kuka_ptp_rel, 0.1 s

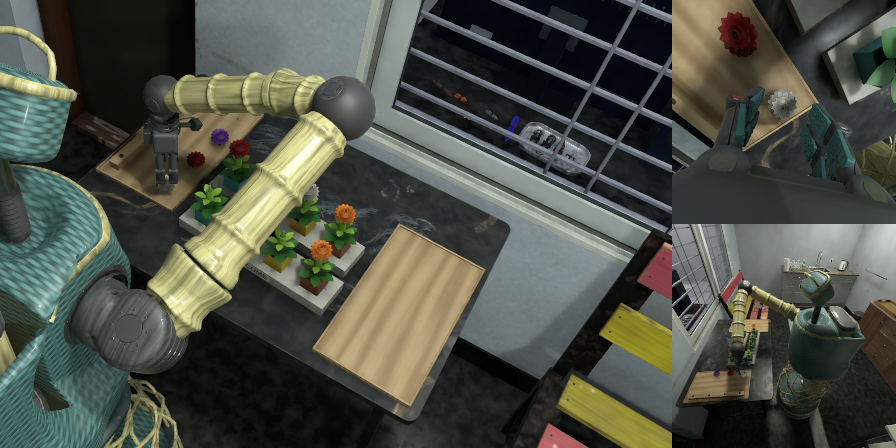R joints 118 14 62 117 107 61 -36, 556 111 96, 0 0 -100, -80 -60 0, 60. Torso joints 533. Base. Camera -382 -664 1428, 60 20 -77, 48 -86 15

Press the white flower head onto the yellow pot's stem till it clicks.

PTP_REL {A1 -0.21, A2 -0.21, A3 -0.19, A4 0.08, A5 -0.37, A6 -0.28, A7 0.36}
